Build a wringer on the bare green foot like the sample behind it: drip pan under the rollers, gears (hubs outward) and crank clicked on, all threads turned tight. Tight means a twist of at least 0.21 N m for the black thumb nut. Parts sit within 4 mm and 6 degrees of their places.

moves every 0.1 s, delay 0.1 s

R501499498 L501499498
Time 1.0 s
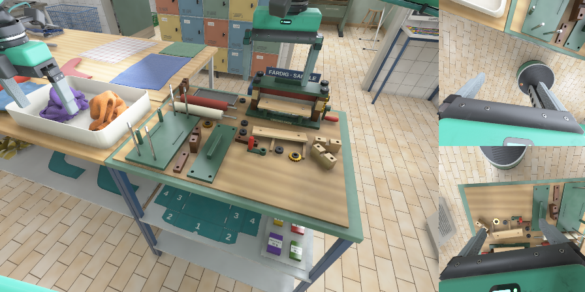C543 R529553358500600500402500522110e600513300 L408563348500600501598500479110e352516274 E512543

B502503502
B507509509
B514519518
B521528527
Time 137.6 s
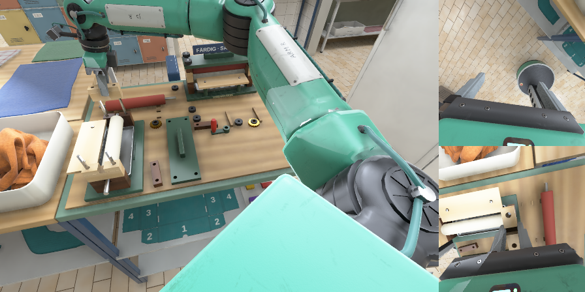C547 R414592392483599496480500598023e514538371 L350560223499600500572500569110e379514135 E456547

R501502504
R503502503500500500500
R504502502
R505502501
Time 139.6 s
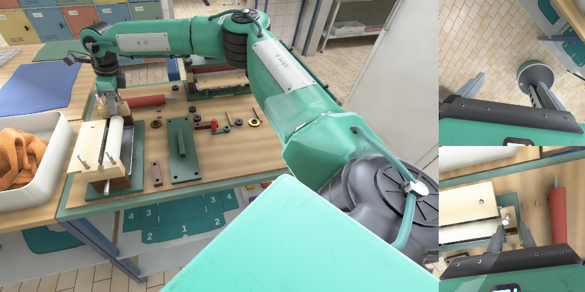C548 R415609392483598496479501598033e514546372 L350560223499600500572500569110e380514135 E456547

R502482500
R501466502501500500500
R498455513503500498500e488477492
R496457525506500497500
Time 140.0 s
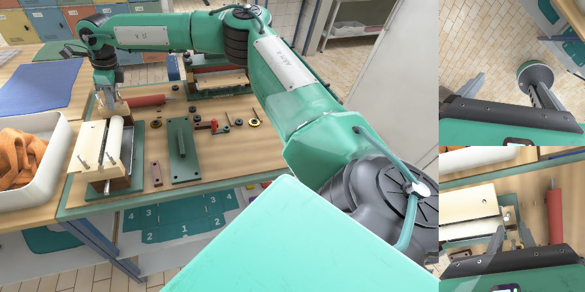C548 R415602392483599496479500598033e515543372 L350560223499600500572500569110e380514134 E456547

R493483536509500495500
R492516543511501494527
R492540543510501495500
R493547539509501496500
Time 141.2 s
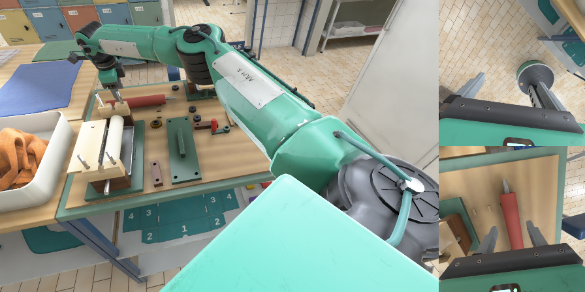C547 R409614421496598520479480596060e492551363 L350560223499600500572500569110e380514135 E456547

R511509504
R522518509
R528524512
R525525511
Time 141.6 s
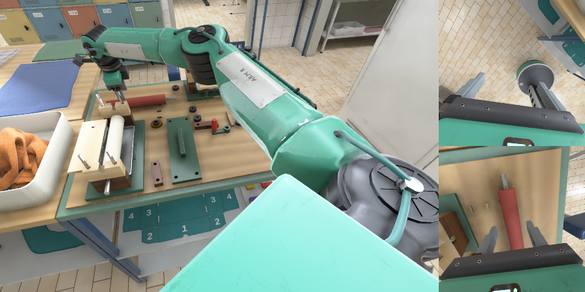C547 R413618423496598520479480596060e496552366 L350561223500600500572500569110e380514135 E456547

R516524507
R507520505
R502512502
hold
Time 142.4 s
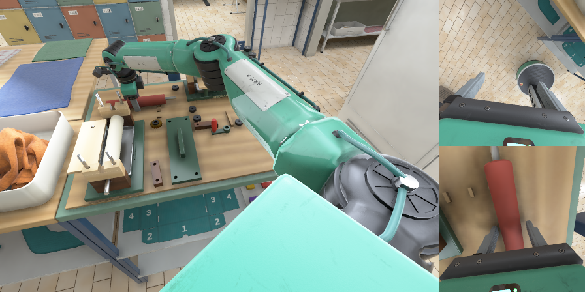C548 R419629427496598520479479596048e500557368 L350560223499600500572500569110e380514134 E456547

R501499500500500500490
R501499500500500500490
R501499500500500500490
hold
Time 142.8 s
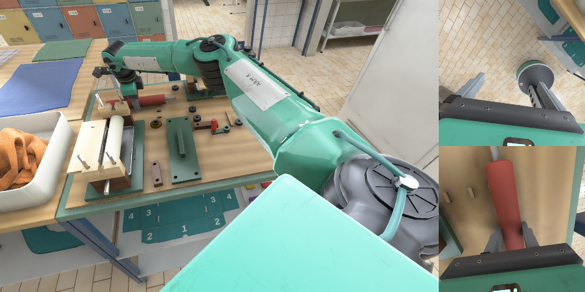C547 R419629427496598520479479596039e500558368 L350560223499600500572500569110e380514135 E456547

hold
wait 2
R502481498500501500500
R502463496500503500500
R502445488500509500500
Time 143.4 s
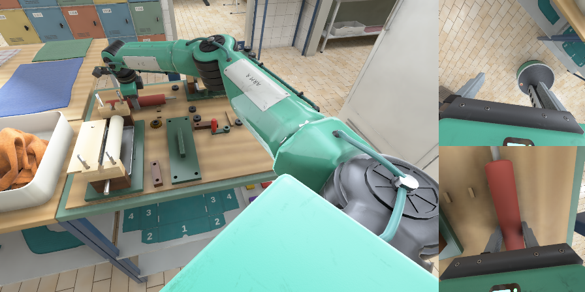C548 R420628426496598520479480596039e500557367 L350560223500600500572500569110e380514134 E456547

R503439477498515500500
R504437470497519500500
R504440466497522500500e503465496
R503443464497524500500e501467494
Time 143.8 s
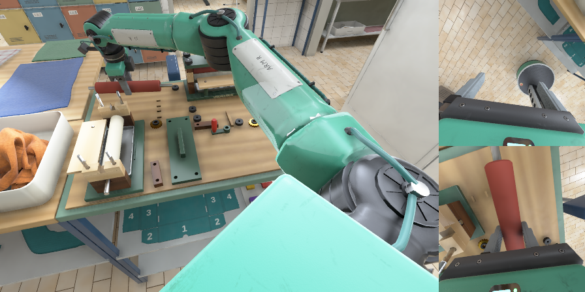C548 R420605419500598518497482598039e504544368 L350560223499600500572500569110e380514134 E456547

R503448462497526501500e501471494
R504460455496531501500e504475494
R505474447495536502500
R504486441495539503500
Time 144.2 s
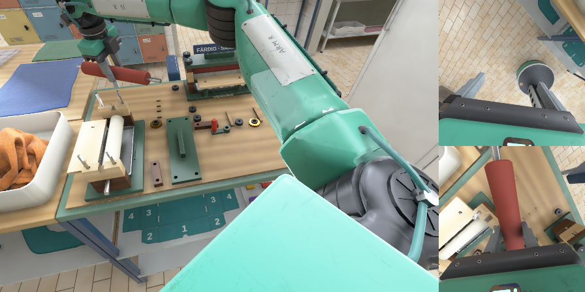C548 R421586403505599513535486593039e507531366 L350561223500600500572500569110e380514134 E456547

R504494441495540503500
R503498441495540504500
R503502442496540504500
R503514448497535504500
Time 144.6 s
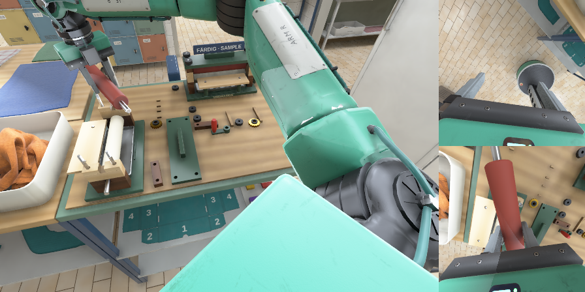C548 R421583379505600504580494559039e511526366 L350561223500600500572500569110e380514134 E456547

R503528456498529504500e502503502
R502536474498518502500e498508502
R501535489499508501500
R501522498
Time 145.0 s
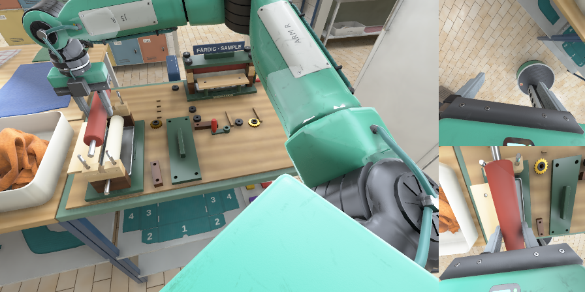C547 R421593362501600500597499522039e513526367 L350561223499600500572500569110e380514135 E456547

hold
R502497499
hold
hold
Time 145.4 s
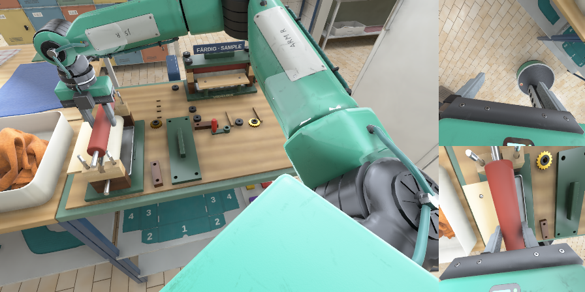C548 R421599361501600500598499521039e513528368 L350561223500600500572500569110e380514134 E456547

hold
R501500500
R502502500
R502503499
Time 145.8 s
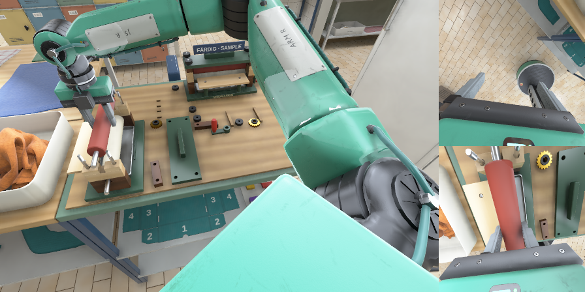C548 R421599362501600500598499521039e513528368 L350561223500600500572500569110e380514135 E456547

R502503499
R502503500
R502503500
R502503500
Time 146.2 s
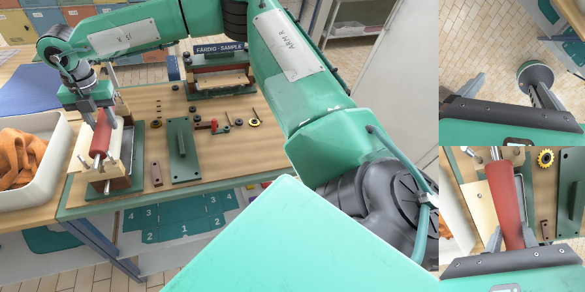C547 R421602361501600500598499521039e513530368 L350561223500600500572500569110e380514135 E456547

R501503500
R501503500
R501503500
R502503499
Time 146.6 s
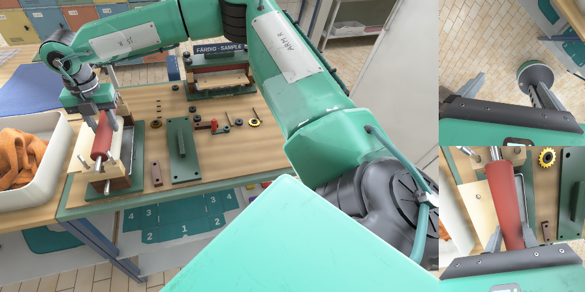C548 R421604361501600500598499521039e512531368 L350561223499600500572500569110e380514135 E456547

R502503499
R502503500
R502503500
R502503500
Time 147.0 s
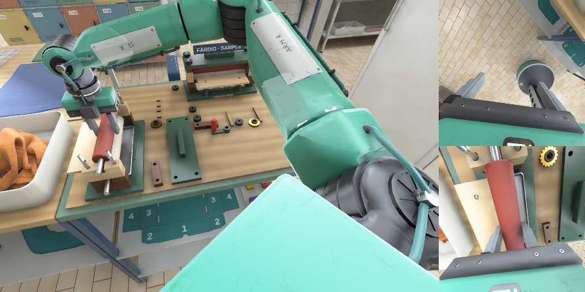C548 R421606361501600500598499521039e512532369 L350561223500600500572500569110e380514135 E456547

R501503500500500501500
R501502500
hold
hold
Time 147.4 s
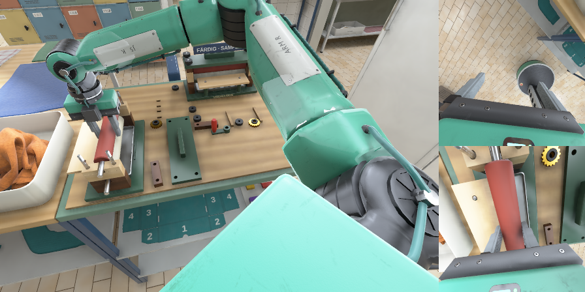C548 R421609361500600500598500521039e512533369 L350561223500600500572500569110e380514135 E456547

hold
R502499499500500500510
hold
hold
hold
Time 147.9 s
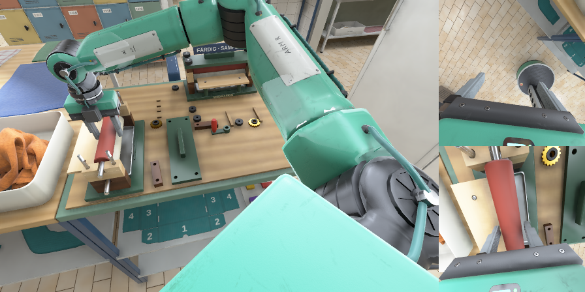C547 R421609361500600500598500521049e512533369 L350561223499600500572500569110e380514135 E456547

R501491501
R502474501
R511463505501495501500
R526463512504487501500
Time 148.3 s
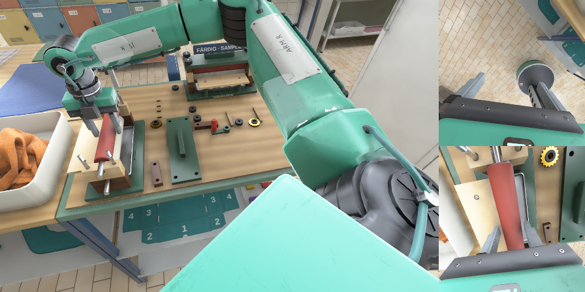C548 R421604362500600500598500521049e513531369 L350561223500600500572500569110e380514135 E456547

R542477520507479502500
R551496525508474504500e557500510
R555509527509471505480e565507509
R555513527509471506500
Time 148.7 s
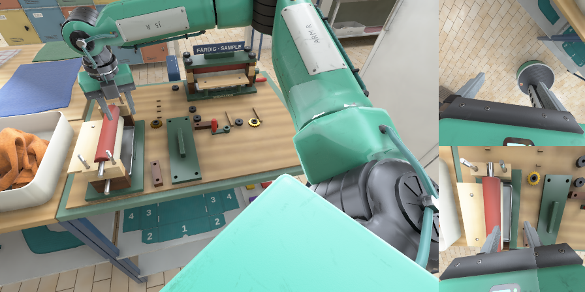C547 R436595369496600508589500546049e530527372 L350561223500600500572500569110e380514135 E456547

R554513526508471506500
R555512526507470507500
R554512525506471508500
R555512525505471509500e575529483
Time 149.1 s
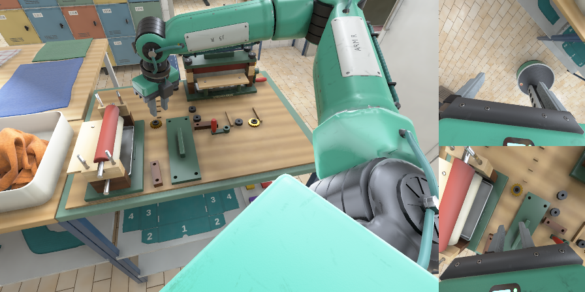C547 R458601380481597515562500579029e561535372 L350560223500600500572500569110e380514135 E456547

R554512524504470509500e571528477
R554512523504470509500
R553515522503471509500
R552520521501472510500
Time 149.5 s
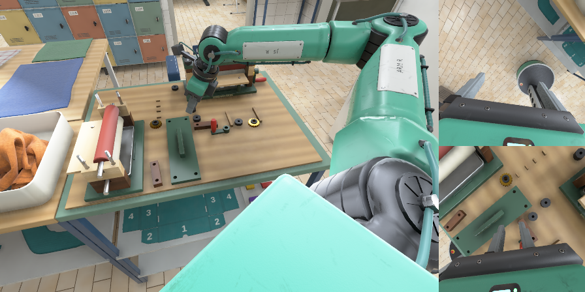C547 R480606389463593509524500597029e590548363 L350560223499600500572500569110e379514135 E456547

R545525518500475509500
R536529514500480507500
R521523508501487504500
R510511503
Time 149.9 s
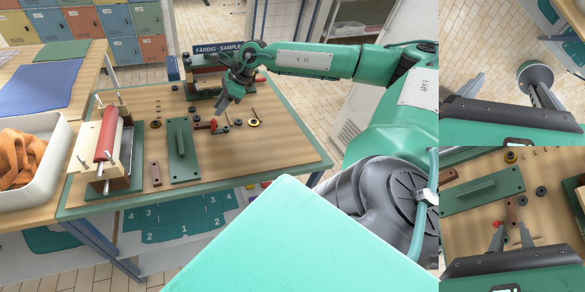C547 R499616397451587494489501599029e605556354 L349560223499600500572500569110e379514135 E456547

hold
hold
hold
R500499499
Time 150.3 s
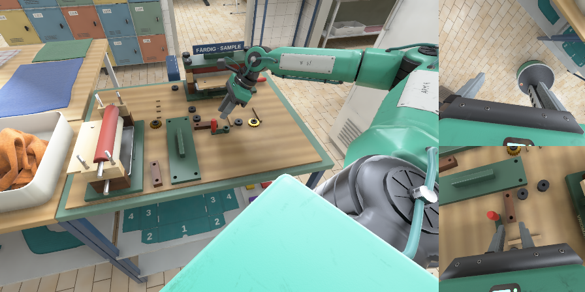C547 R502619398450586492484500599029e606557353 L349560223499600500572500569110e379514135 E456547

hold
R499499498
R499499498
hold
hold
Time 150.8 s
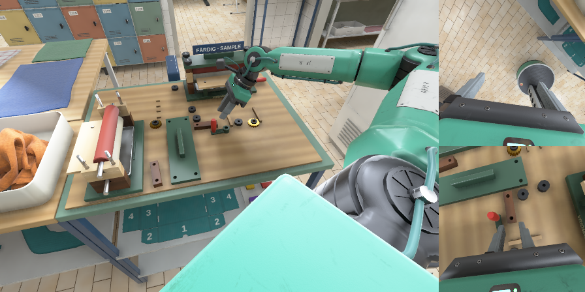C547 R501619398450586492484500599029e606557353 L349560223499600500572500569110e379514135 E456547

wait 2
L500499498501498500500
L500498496502496500500
L499497495502494501500
L499497494502492501500
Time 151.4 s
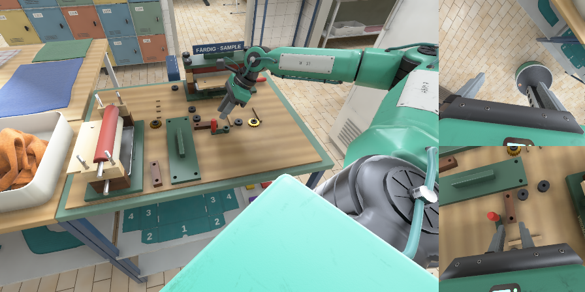C547 R501620398450586492484500599029e606557353 L349560222499600502570499572110e379515134 E456547

L498497494503490500500
L498497493505488500500e500516490
L498496492505487500500e499519489
L498496492506485500500
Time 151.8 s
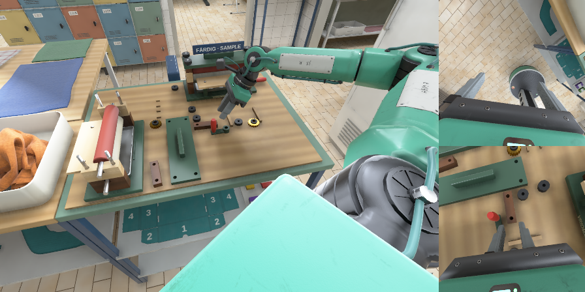C547 R501619398450586492484500599029e606557353 L348559220498600507558495581110e380519130 E456547

L498496492506483500500
L498497493507482499500
L499497494508481498500
L498497496509480498500
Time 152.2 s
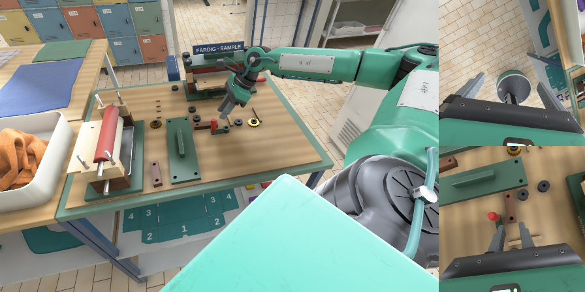C547 R501620398450586492484500599029e606557353 L347558218497599516536486592110e380528126 E456547

L499497497509479497500
L499497499510479496500
L500496502510478495500
L500495506511478494500
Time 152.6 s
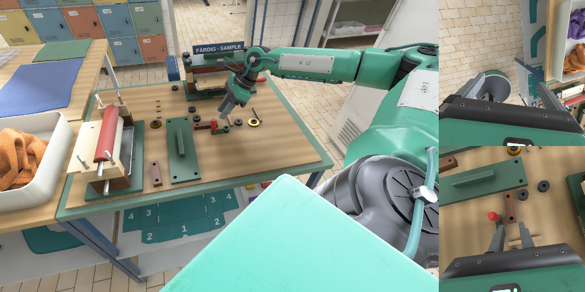C547 R501619398450586492484500599029e606557353 L346557217495596529506472596110e378542123 E456547

L501494509511478493500
L503493513511478493500e488532511
L504492516511478492500e486529515
L506489519512480491500e484531521
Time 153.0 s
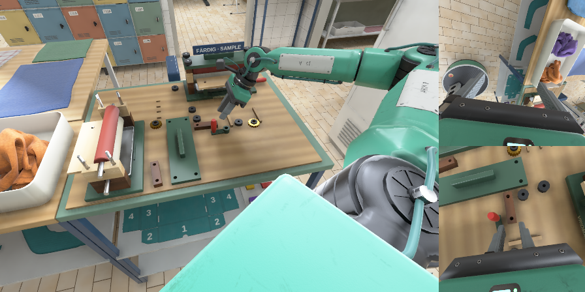C547 R501620398450586492484500599029e606557353 L347555222493591541473458587110e374557126 E456547

L507488523512481489500e482530526
L508487528512483488500e479528535
L510488536511486487500e477524542
L513490545509491486500e475521551
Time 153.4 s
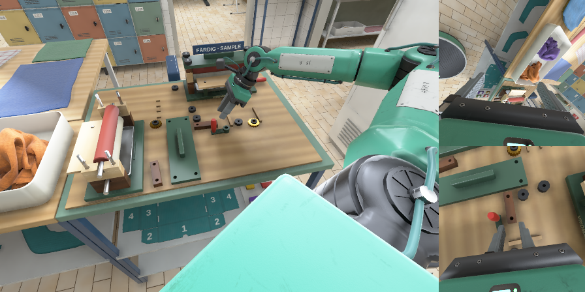C547 R501619398450586492484500599029e606557353 L349549232494583555445452568110e367568137 E456547

L518494555507497484500e475516558
L524498564505503484500e477512563
L530502569502508486500e480505568
L538503573499512487500e483499571
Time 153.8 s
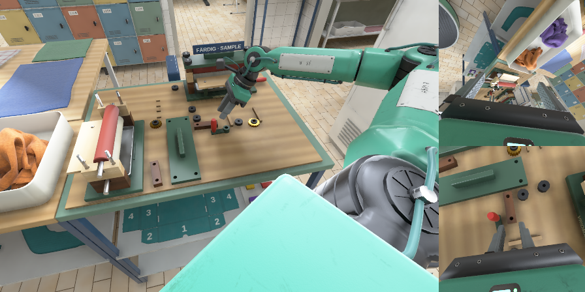C547 R501619398450587492484500599029e606557353 L357548256511578561433460563110e357575159 E456547

L544504573497515489500e487493571
L550504571495515492500e492486571
L554504565493514495500e497482569
L559503561493513497500e502477569
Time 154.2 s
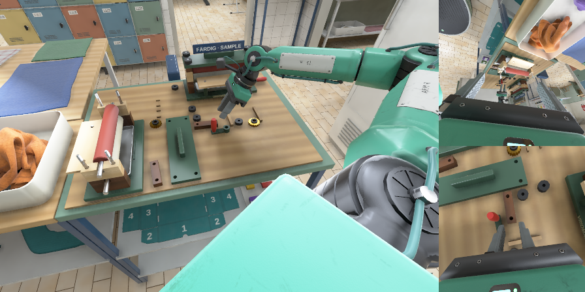C548 R501619398450586492484500599029e606557352 L375549286533579551443474578110e351572188 E456547

L561504556492513499500e506474565
L561505549491511501500e511471562
Re497496502 L560507543490509503500e515468558
L558510538491508505500e519467555
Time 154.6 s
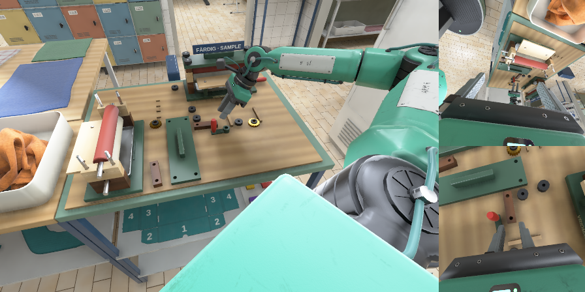C548 R501620397450586492484500599029e606557352 L401552309541585534457486589110e354562216 E456547

L554512532491507507500e521465547
L550513527491506508500e524464544
L545513523492504509500e526466540
L540515519493503509500e527467535
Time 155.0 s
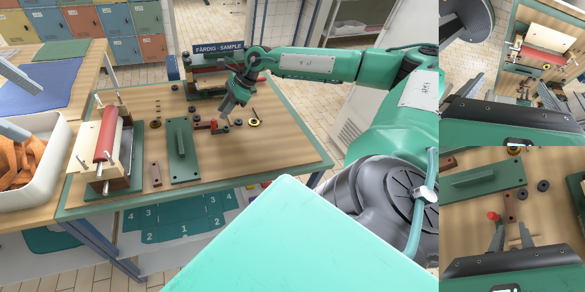C548 R501619397450586492484500599029e606557352 L423557323534592517466495594110e362546237 E456547

L536515516493502510500e529470533
L530514513494501510500e529472529
L525514512495501511500e528475525
L520513509496500510500e527476521
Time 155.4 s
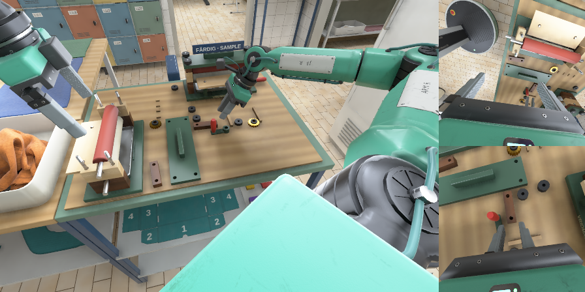C548 R501619397450586492484500599029e606557352 L437563330521598507469500595110e374533250 E456547

L516512508497499509500e525479518
L513511506498499509500e524482516
L510509505498499508500e522485514
L507507503498500507500e518489511
